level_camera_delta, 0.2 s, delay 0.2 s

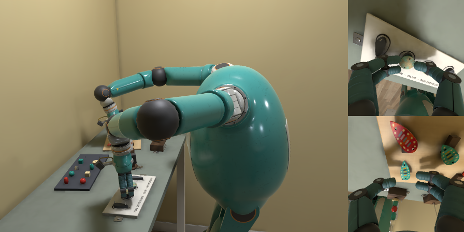R -224 537 1382, 39 92 2, -19 5 98, 37, tips 0 -28 129, 12 26 130, -12 26 131. L -158 547 928, 5 100 5, -23 -4 97, 24, tips 0 24 130, 12 -18 130, -12 -17 131. Base. Camera 577, 0 30 95, 100 1 0

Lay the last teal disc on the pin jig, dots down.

R500500500t500500500i500500500m500500500 L500509500500500500485t500496499i500504498m500502499
